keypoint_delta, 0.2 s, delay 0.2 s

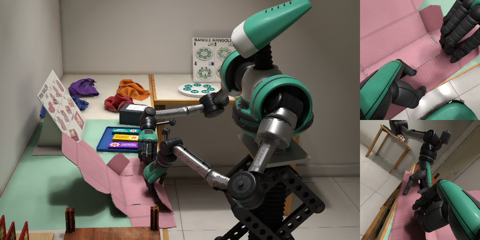R -84 824 1741, 3 88 -46, 8 -47 -88, 0, tips 13 36 121, 23 49 125, 4 45 122, -13 50 121, -28 53 109. L -51 867 1652, 31 85 42, 94 -33 -2, 0, tips 18 -44 120, 21 -56 126, 4 -52 123, -12 -48 119, -27 -52 109. Base. Camera 1688, 1 35 94, 100 -3 0

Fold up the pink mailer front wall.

R518487508497501501495496493t499500500i499499500m499506504r500501500 L503501502499500499499500499t502473485i498527487m501506497r500498502l500500500
